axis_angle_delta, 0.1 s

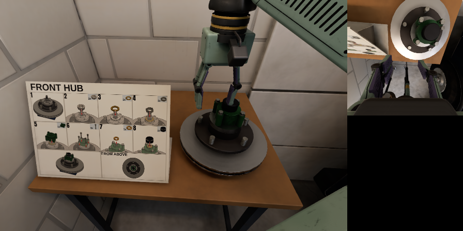R 568 -71 273, 0 0 -100, 8 -100 0, 64. Base. Camera 240 6 490, 76 5 -64, 7 -100 0

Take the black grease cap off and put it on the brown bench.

position: 0.1 0.0 0.0; rotation: 0.45 0.89 0.04 0.2
base: 4.6 -1.4 -2.6
